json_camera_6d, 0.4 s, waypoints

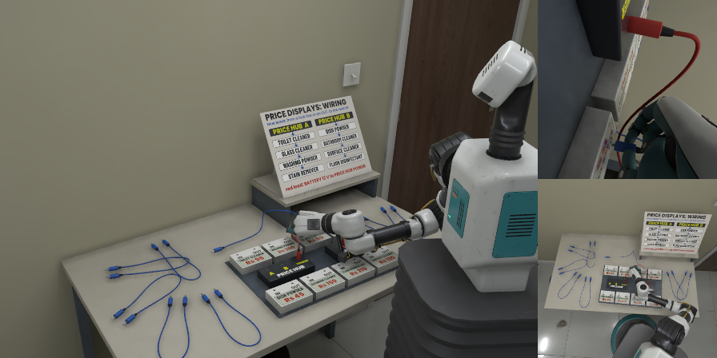R 95 162 1670, -24 9 97, -97 0 -24, 0, tips 14 36 105, 18 57 109, 7 45 63, -10 43 56, -22 41 51. Base. Camera 899, 2 -91 -42
{"arm": {"position": [0.095, 0.162, 1.670], "rotation": [0.019, 0.996, -0.090, -0.971, -0.003, -0.237], "gripper": 0.000, "thumb": [0.014, 0.036, 0.105], "index": [0.018, 0.057, 0.109], "middle": [0.007, 0.045, 0.063], "ring": [-0.010, 0.043, 0.056], "little": [-0.022, 0.041, 0.051]}, "base": [0.000, 0.000, 0.000]}

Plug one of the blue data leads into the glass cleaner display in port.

{"arm": {"position": [0.095, 0.173, 1.676], "rotation": [0.023, 0.995, -0.097, -0.973, -0.001, -0.231], "gripper": 0.000, "thumb": [0.021, 0.061, 0.088], "index": [0.024, 0.031, 0.088], "middle": [0.007, 0.045, 0.063], "ring": [-0.010, 0.043, 0.056], "little": [-0.021, 0.041, 0.051]}, "base": [0.000, 0.000, 0.000]}
